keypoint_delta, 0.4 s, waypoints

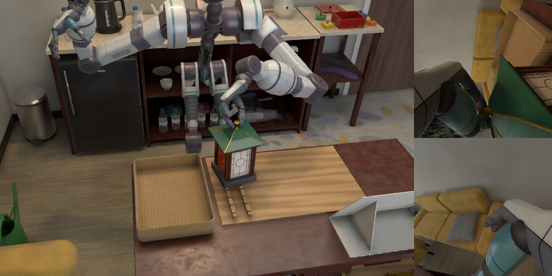R -557 758 1610, 45 58 -68, -90 29 -34, 119, tips 21 -14 152, 30 130 154, 6 130 155. L 129 958 1353, 27 60 -75, 93 3 36, 5, tips 21 -41 153, 24 -78 155, 9 -56 79. Base. Camera 2015, 1 61 79, 100 -1 0

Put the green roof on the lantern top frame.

R500500500500500500500500500t500500500 L488460534512500504488499495t500510500i499491499m500502505 B500500500
